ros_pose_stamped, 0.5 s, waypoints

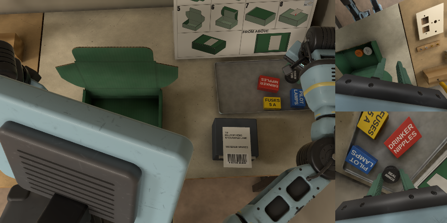R 589 -554 22, 1 2 -100, 68 74 2, 44. L 434 166 202, 0 -1 -100, 50 87 0, 30. Base. Camera 133 -169 978, 33 1 -94, 0 -100 -1
right_pose: {position: {x: 0.5887, y: -0.5542, z: 0.0222}, orientation: {x: 0.362, y: 0.932, z: 0.010, w: 0.004}}
right_gripper: {position: 0.0443}
left_pose: {position: {x: 0.4341, y: 0.1661, z: 0.2023}, orientation: {x: 0.259, y: 0.966, z: -0.002, w: 0.003}}
left_gripper: {position: 0.0299}
base: {forward: 0.0000, left: 0.0000, turn_left: 0.000}

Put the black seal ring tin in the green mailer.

right_pose: {position: {x: 0.5814, y: -0.5319, z: 0.0901}, orientation: {x: 0.362, y: 0.932, z: 0.010, w: 0.003}}
right_gripper: {position: 0.0385}
